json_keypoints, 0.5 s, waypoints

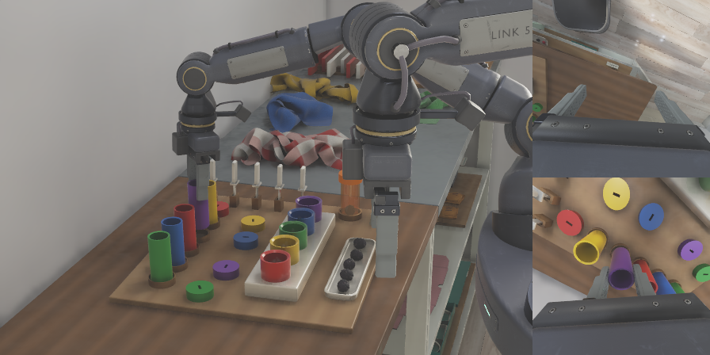R 671 -260 114, 5 2 -100, -47 88 0, 37. L 361 381 325, 0 0 -100, 0 100 0, 110. Base. Camera 415 1267 758, 8 -92 -37, -100 -7 -2
{"right": {"points": [665.1, -262.6, 233.9, 683.8, -284.7, 114.1, 657.3, -234.6, 114.1]}, "left": {"points": [361.5, 381.0, 444.8, 361.2, 445.9, 324.7, 361.2, 315.9, 324.9]}, "base": [0.0, 0.0, 0.000]}

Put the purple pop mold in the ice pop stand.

{"right": {"points": [519.1, -288.7, 301.0, 536.7, -308.9, 181.1, 512.2, -262.6, 181.2]}, "left": {"points": [360.8, 380.9, 444.9, 360.7, 445.8, 324.9, 360.7, 315.8, 325.0]}, "base": [0.1, 0.2, 0.001]}
